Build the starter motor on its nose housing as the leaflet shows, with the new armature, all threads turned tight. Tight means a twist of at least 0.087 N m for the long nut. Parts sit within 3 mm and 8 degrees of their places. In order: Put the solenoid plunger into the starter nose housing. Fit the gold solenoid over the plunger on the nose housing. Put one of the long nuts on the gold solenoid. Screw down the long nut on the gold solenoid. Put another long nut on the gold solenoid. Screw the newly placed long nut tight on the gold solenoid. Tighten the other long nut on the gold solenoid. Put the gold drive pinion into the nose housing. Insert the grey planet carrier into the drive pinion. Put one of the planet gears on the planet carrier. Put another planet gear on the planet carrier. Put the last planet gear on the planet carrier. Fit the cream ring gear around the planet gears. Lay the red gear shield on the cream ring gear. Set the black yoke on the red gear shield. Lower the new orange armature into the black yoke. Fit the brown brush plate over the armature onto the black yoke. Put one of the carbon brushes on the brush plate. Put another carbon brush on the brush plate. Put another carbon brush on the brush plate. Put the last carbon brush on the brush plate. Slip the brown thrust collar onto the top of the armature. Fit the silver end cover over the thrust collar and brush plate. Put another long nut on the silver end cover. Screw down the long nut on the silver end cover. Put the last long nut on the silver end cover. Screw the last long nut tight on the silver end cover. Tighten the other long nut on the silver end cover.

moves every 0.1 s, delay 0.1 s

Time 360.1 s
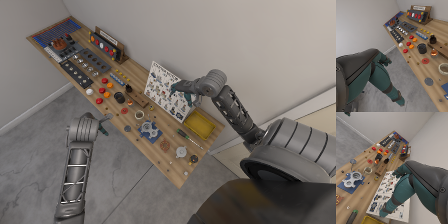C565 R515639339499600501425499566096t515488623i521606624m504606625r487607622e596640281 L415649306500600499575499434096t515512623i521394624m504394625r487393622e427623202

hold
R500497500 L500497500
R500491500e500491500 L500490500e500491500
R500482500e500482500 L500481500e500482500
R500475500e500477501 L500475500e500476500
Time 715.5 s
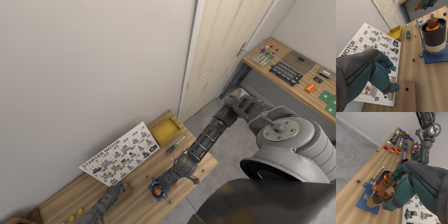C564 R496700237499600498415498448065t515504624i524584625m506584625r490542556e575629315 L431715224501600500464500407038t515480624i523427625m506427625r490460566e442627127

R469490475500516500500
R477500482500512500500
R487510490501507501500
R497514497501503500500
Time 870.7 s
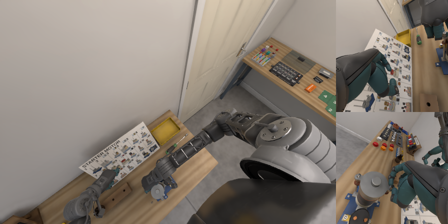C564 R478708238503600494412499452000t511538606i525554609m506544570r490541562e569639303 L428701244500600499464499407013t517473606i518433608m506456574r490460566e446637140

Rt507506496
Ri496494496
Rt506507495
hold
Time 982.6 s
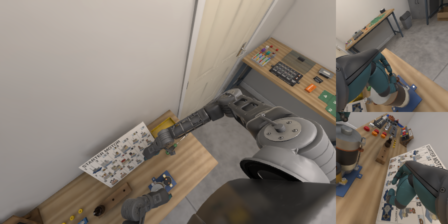C564 R476714276500600499412499452005t517532607i518562608m506543574r490540566e570626320 L492709220503600492406500465006t519468606i518438608m506457569r490460562e464640133

Lt499500500
hold
L500498500m500499501
L497489498501498500500
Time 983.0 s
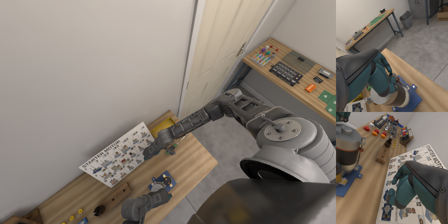C564 R476714276500600499412499452005t517532607i518562608m506543574r490540566e570626320 L493709220503600492406500465006t518468606i518438608m506457574r490460565e464640133

L492481495501495500500
L479486486500490501500
R500499498t500499500i499501500 L466497479500485501500
R501496489500497499500 L459506474501482501500
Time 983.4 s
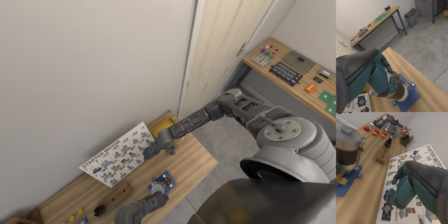C564 R476714276500600499412499452006t517532607i518562608m506543574r490540566e570626320 L484704215503600493412499453006t518468606i518438608m506456574r490460565e462634124

R501491477499493499500 L458509474502482501500
R501487467499490499500 L459511474501482501500
R502484460499488499500 L458511474501482502500
R502482456498486499500 L458511473501482502500
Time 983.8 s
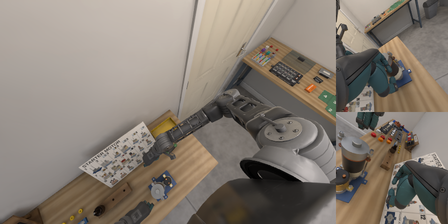C564 R476709263501600498419500441007t517531607i518563608m506543574r490540566e567626319 L467708204502600496427499431006t518468606i518438608m506456574r490460565e460624112

R502482455498486498500 L458511473501482501500
R501483456498486498500 L458510474501482501500
R502486456498487498500 L460510475501482502500
R502496463498489499500 L464509477501484502500
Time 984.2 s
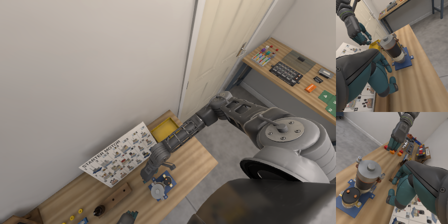C564 R477702244504600496432500426007t517531607i518563608m506543574r490540566e559629317 L449712193501600498448499415006t518468606i518438608m506456574r490460565e460616106

R502507473499491499500 L469508480501486501500
R501515487500495499500 L475507485501489501500
R500517495 L482505489500492501500
R501512500 L491503494500496501500
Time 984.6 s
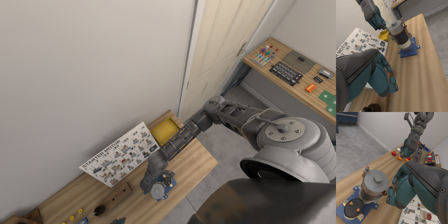C564 R478707237505600496439500421007t517531607i518563608m506543574r490540566e554631313 L439715186500600499463499407006t518468606i518438608m506456574r490460565e461614104

hold
hold
hold
R499500500499498500500 L500500500
R499500501499497500500t501505500i501495500e494496504
